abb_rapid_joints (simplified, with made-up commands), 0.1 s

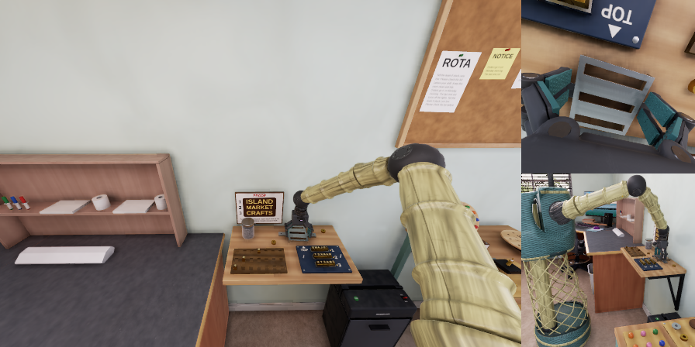R joints 118 39 24 87 -58 -49 41, 802 -422 20, -1 0 -100, 31 95 0, 112. Torso joints 716. Base. Camera 140 -25 728, 88 -24 -41, -26 -96 0
MoveAbsJ [117.9,39.2,24.4,87.5,-57.9,-48.9,40.8], v10, fine, tool0;
g_MoveTo 111.5;
Set_torso [715.8];
Set_base [0.0,0.0,0.0];

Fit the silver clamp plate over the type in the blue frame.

MoveAbsJ [117.7,39.1,24.4,87.4,-57.9,-48.5,40.8], v40, fine, tool0;
Set_torso [714.9];
Set_base [-0.1,0.0,0.0];
